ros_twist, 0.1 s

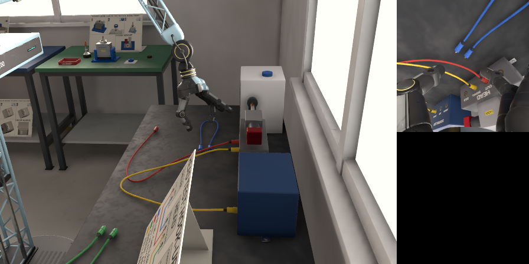R 770 182 122, 21 -18 -96, 81 59 7, 73, tips 0 -49 175, 30 125 157, 0 47 178, -30 125 157. Camera 910 -1201 749, -10 90 -43, 100 9 -4

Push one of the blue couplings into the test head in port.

twist: {linear: {x: -0.066, y: 0.008, z: -0.088}, angular: {x: -0.21, y: -0.03, z: -1.01}}
gripper: {position: 0.073}
thumb: {thumb_x: 0.000, thumb_y: 0.000, thumb_z: 0.000}
index: {index_x: 0.000, index_y: 0.000, index_z: 0.000}
middle: {middle_x: 0.000, middle_y: 0.000, middle_z: 0.000}
ring: {ring_x: 0.000, ring_y: 0.000, ring_z: 0.000}
